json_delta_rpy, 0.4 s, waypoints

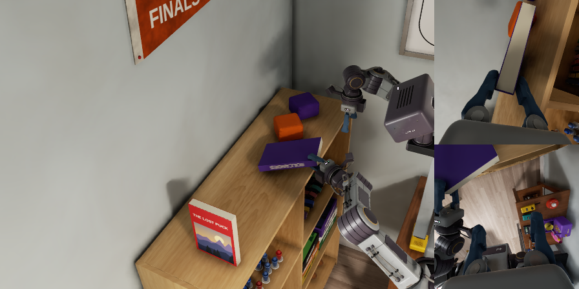R 417 -230 198, 0 0 -100, 0 -100 0, 72. L 492 -103 92, 87 -47 -13, -17 -3 -99, 26. Base. Camera 70 1048 1189, 45 -63 -63, -85 -51 -10

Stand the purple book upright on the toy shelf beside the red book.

{"right": {"position": {"x": 0.4, "y": -0.1, "z": 0.1}}, "left": {"position": {"x": 17.4, "y": 13.4, "z": 64.8}, "rotation": {"roll": -6.3, "pitch": 11.3, "yaw": 13.4}, "grip": 0.01}, "base": {"forward": -0.1, "left": -0.1, "turn_left": 0.0}}
